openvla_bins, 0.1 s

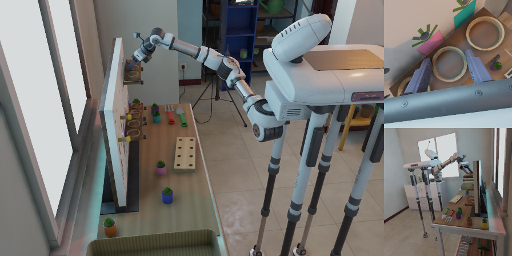R -298 -316 1757, -62 47 63, 39 -51 77, 57. Base. Camera 1116, 0 -83 -55

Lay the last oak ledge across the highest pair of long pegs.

127 131 130 127 127 131 110 128 128 128
